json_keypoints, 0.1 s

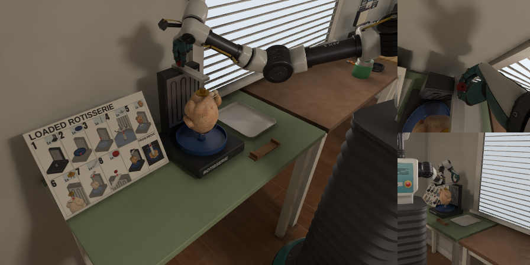R 506 -623 1176, 0 0 -100, -4 -100 0, 18, tips 14 32 124, 24 66 125, 6 64 125, -10 43 56, -22 42 51. Base. Camera 872 342 1609, -34 -73 -60, -91 41 1
{"arm": {"points": [505.2, -623.1, 1295.6, 506.5, -603.8, 1175.6, 505.1, -642.1, 1175.6], "thumb": [14.5, 31.8, 123.7], "index": [23.5, 66.0, 125.0], "middle": [6.1, 64.2, 125.0], "ring": [-10.1, 42.9, 55.6], "little": [-21.8, 41.7, 50.6]}, "base": [0.0, 0.0, 0.000]}

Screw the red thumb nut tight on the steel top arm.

{"arm": {"points": [504.0, -623.7, 1295.6, 505.0, -604.8, 1175.6, 503.9, -642.1, 1175.5], "thumb": [14.6, 29.7, 123.7], "index": [24.0, 67.0, 125.0], "middle": [6.1, 65.2, 125.0], "ring": [-10.2, 42.9, 55.5], "little": [-21.2, 41.3, 51.0]}, "base": [-0.1, 0.1, 0.000]}
